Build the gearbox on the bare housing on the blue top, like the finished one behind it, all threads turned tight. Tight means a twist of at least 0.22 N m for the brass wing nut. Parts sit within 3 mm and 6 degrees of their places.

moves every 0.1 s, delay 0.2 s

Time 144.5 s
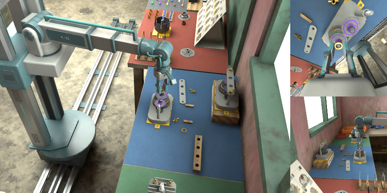C545 R517750511501600498413500451024e493695522

R500506500
hold
R500502500
hold
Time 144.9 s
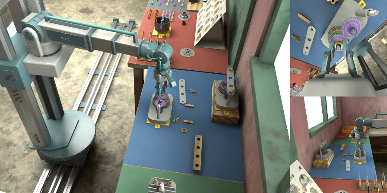C545 R517753511501600498413500451024e493697522

hold
R500500500
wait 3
R500501500500500500511
R500502500
hold
R500500500
R500488500
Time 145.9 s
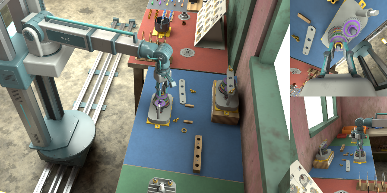C545 R517753511501600498413500451024e493697522

R501476499
R506469491500501500500
R513471482500502500506
R523483467500503500500
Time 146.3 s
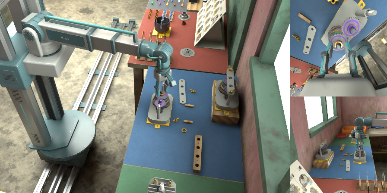C545 R517751511501600498413500451035e493695522

R531496455500504500500
R537510447501506501500
R539520444501507501500
R538528444501507500500
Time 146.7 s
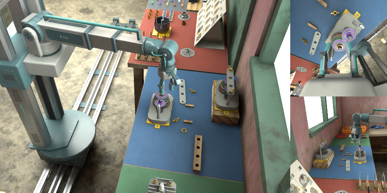C545 R523744502501600498411500454041e500689514

R536534447500507500500
R532543453500506500500
R527548461500506500500
R519547473
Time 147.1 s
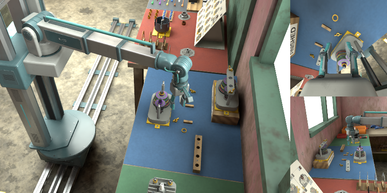C545 R535752484500600500408500461041e513696496

R511540484500503500500
R505529493500502500500
R502519497
hold
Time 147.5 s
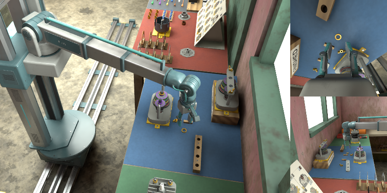C545 R542767473500600500406500466041e521709486

hold
hold
hold
R500506500
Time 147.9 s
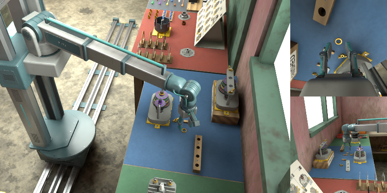C545 R543771472500600500406500467041e521713485

R500512500
R500517500
R500517500
R500514500
R500510500
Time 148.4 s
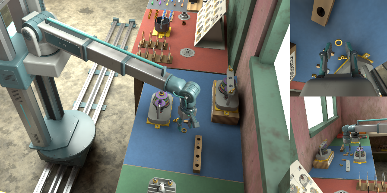C545 R543774472500600500406500467041e521716485

R500506500
R500504500500500500470
hold
hold
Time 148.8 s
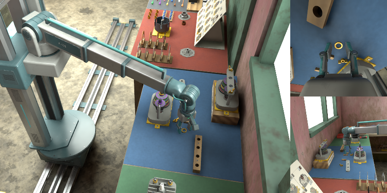C545 R543778472500600500406500467041e521719485

hold
hold
hold
hold
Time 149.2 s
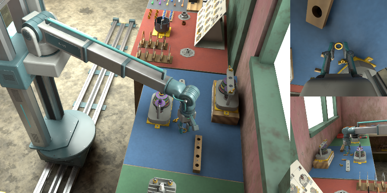C545 R543779472500600500406500467024e521720485

hold
R499490501
R497478503500499500500
R491461508500498500500
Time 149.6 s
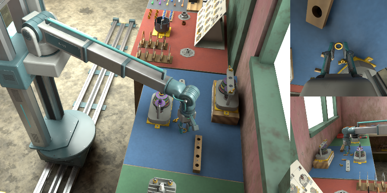C545 R543779472500600500406500467024e521720485

R484450513500496500500
R476446520500495500500
R471446524500494500500
R467449528500494500500
